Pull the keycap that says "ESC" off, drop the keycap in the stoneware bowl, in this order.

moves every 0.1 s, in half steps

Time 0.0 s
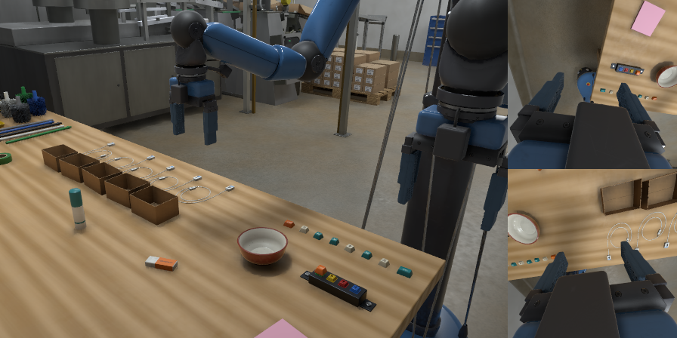C522 R467576474500600500424500565094e533538514 L563566372500600500424500565094e615531427

R500500500500500500493
R509502493500490500500
R524508478500474500486
R541514462500466500500
R557520447500464500494
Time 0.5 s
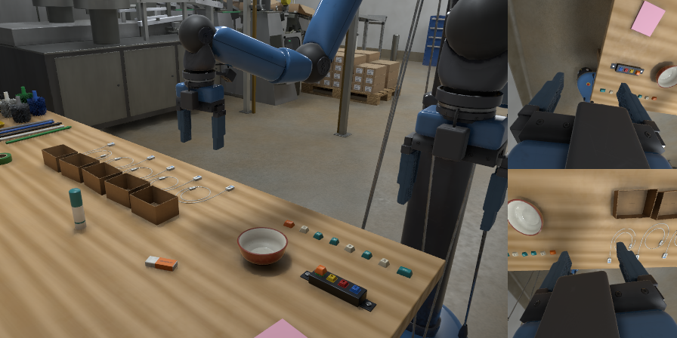C522 R473578468500600500413500549074e535539513 L563566372500600500424500565094e615531427

R565524438500462500500
R568524435500462500493
R570524437500464500500
R568524438499464498493
R565524438499462498500
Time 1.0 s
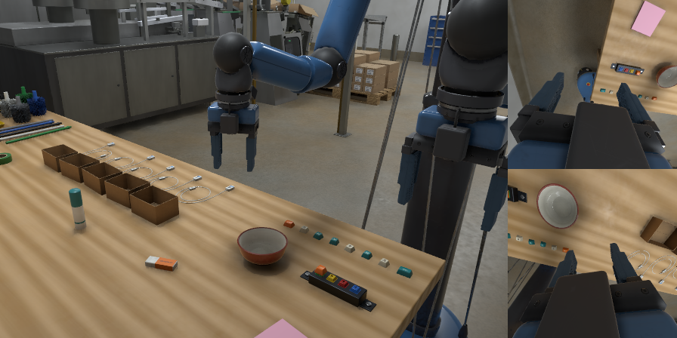C522 R492585450500600500401500515060e544541509 L563566371500600500424500565094e615531427

R567524436500462500494
R568524438498464501500
R567524436497464500493
R567524436499462498500
R565524438500462500493
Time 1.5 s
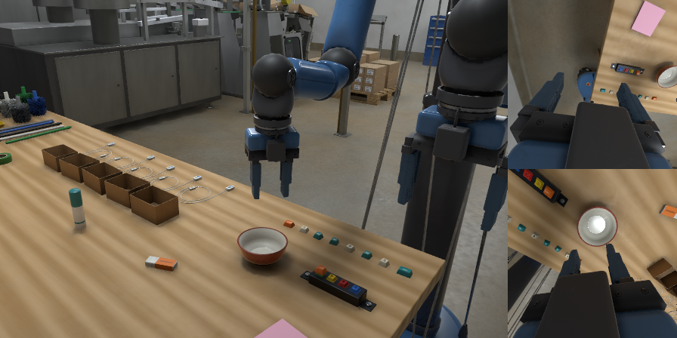C522 R510592433500600500402500479041e550540502 L563566371500600500424500565094e615531427

R567528439500464500500
R567532439499464498500
R564534439499462498500
R561540441499462498500
R553544450497464500500
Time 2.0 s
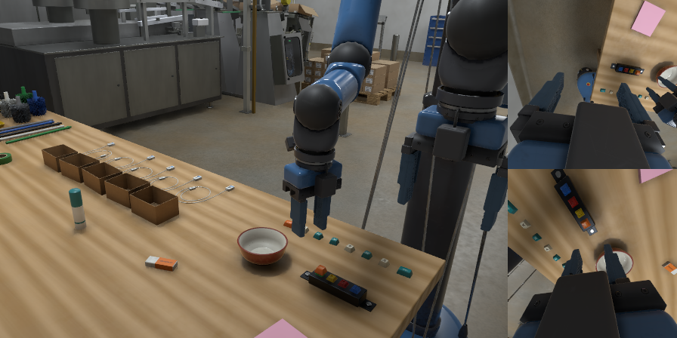C522 R528602417500600501416501446040e554536492 L563566371500600500424500565094e615531427

R541548462498464501500
R525542477498464501500
R513532490499464498500
R503520498499472498500
R500508500
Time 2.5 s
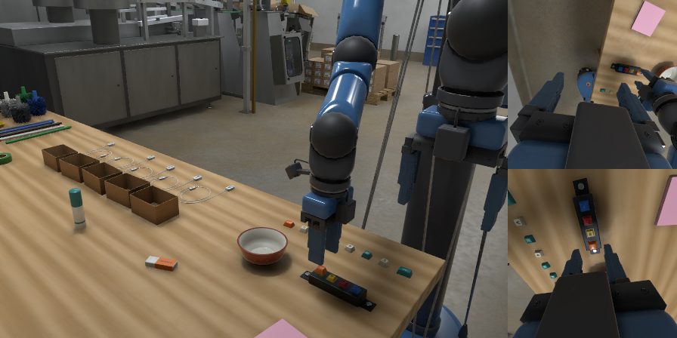C522 R533611412500600500435500424040e556532486 L563566371500600500424500565094e615531427

hold
hold
R500516500500500500493
R498532501500500500488
R498536501
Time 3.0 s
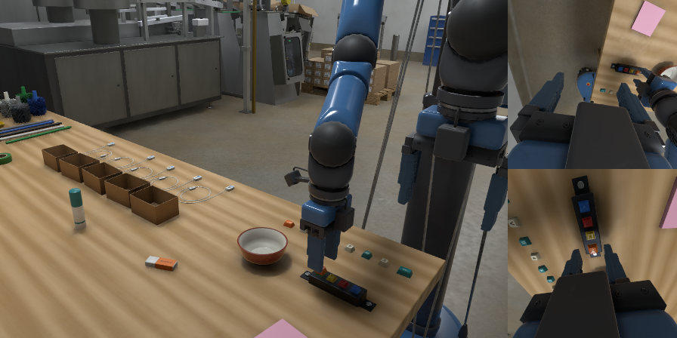C522 R532616412500600500435500424040e555531485 L563566372500600500424500565094e615531427

R498532501
R500526503
R500516500 L501498502
R500508500
hold
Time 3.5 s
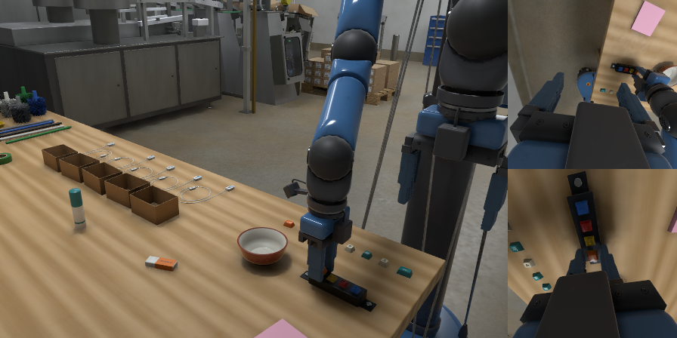C522 R532621412500600500435500424028e554529481 L563566372500600500424500565094e615531427

hold
R500500500500500503472
hold
R501498502500500500500
hold
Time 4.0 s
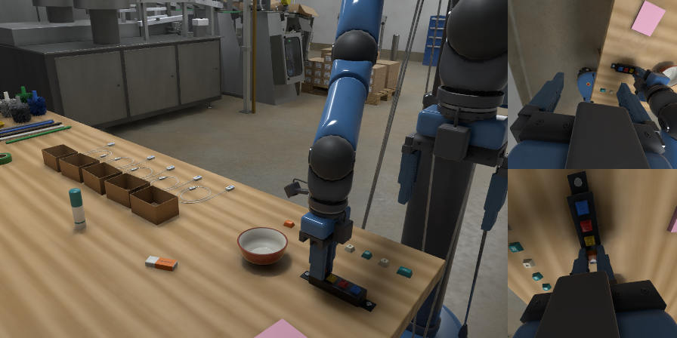C522 R532621412499600500435500424017e554529482 L563566372500600500424500565094e615531427

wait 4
R500496500
R500492500
R500486500
R500478500
R501468502
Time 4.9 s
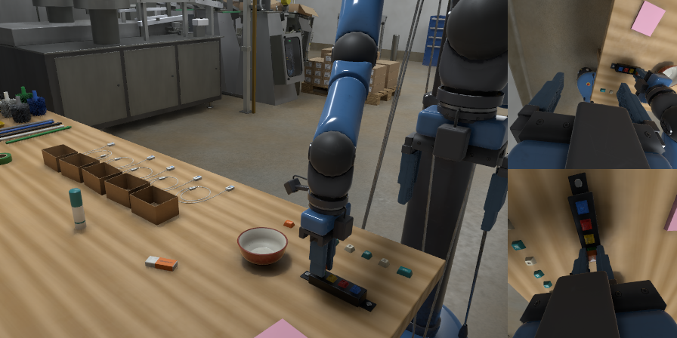C522 R532619412500600500435500424017e555530483 L563566372500600500424500565094e615531427

R501462502
R501476502 L500500500
R500492500
hold
hold
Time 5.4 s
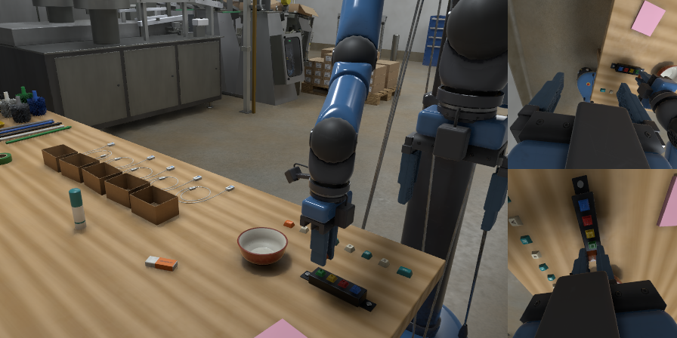C522 R532614412500600500435500424017e555532486 L563566372500600500424500565094e615531427

R483494514
R460486530
R439488546
R424492556
R418500560
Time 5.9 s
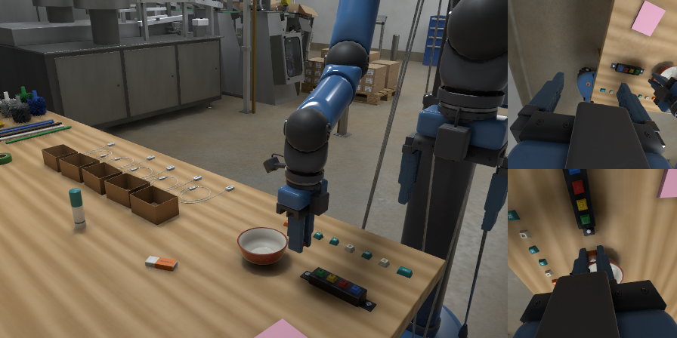C522 R520611421500600500435500424017e552536493 L563566372500600500424500565094e615531427

R421506558
R438510547
R457512532
R478508517
R494502505500500500500
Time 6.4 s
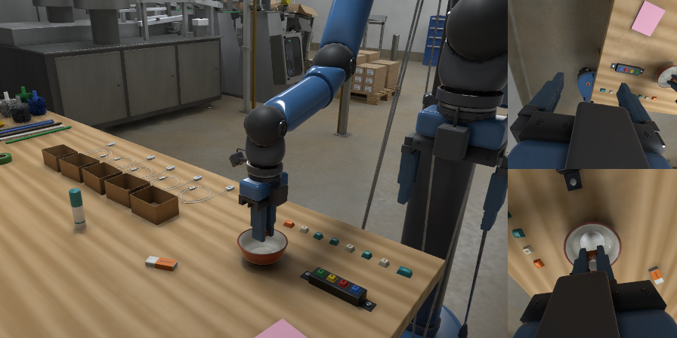C522 R505614432500600500435500424017e547538498 L563566372500600500424500565094e615531427

hold
hold
R500518500
R499536498
R499536498
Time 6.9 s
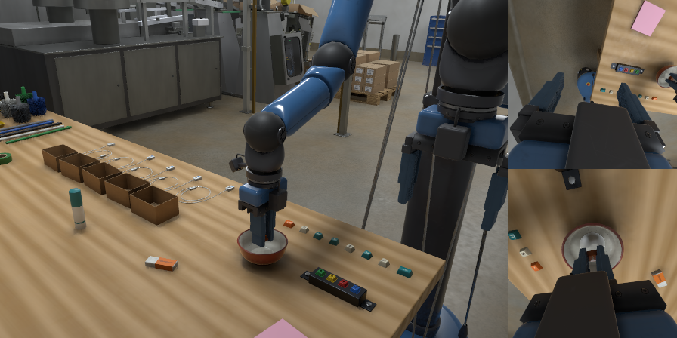C522 R505617432500600500435500424017e546536497 L563566372500600500424500565094e615531427

R502526499500500500514
R501514502500500500511
hold
hold
hold
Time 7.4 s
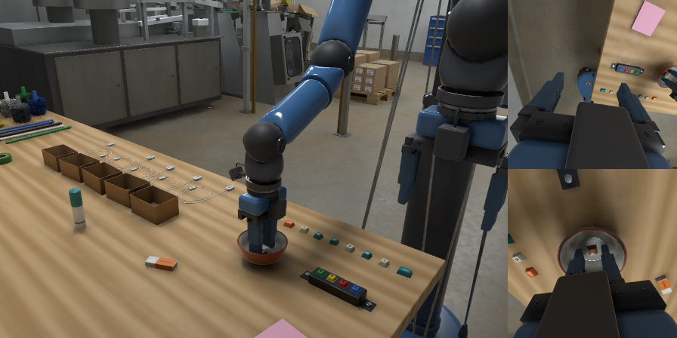C522 R505621432500600500435500424031e545536496 L563566372500600500424500565094e615531427

hold
hold
hold
hold
R502476499
R502448499500500500533
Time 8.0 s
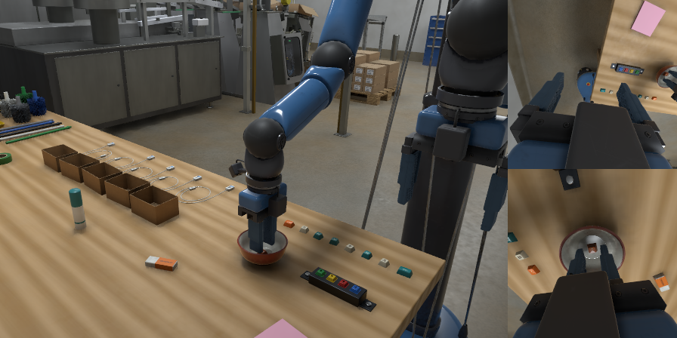C522 R505618432500600500435500424028e546536496 L563566371500600500424500565094e615531427

R500422500
R500406500500500500540
R500402500500500500540
R500406500500500500540
R500428500502500499540
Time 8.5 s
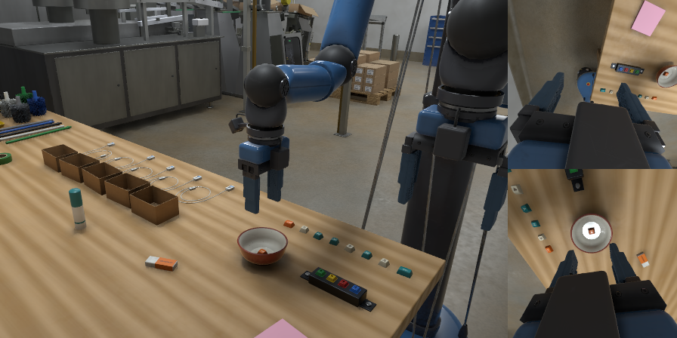C522 R505593432500600499435499424065e548539500 L563566372500600500424500565094e615531427

R500452500502500499536
R500474500
hold
hold
hold
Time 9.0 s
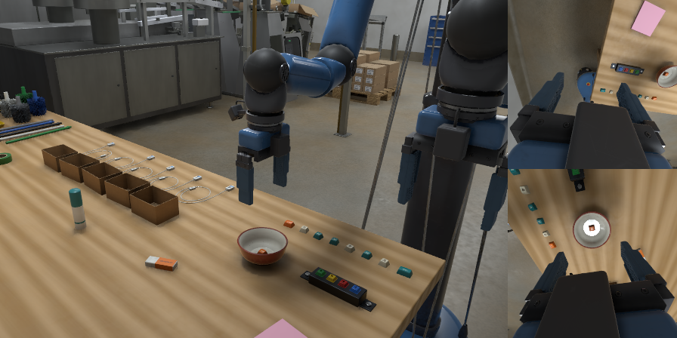C522 R505589432500600500435500424094e547538499 L563566372500600500424500565094e615531427

hold
hold
hold
hold
hold
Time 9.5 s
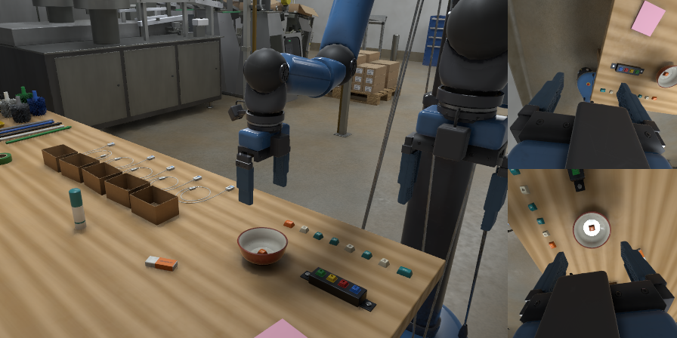C522 R505589432500600500435500424094e547538499 L563566372500600500424500565094e615531427

done
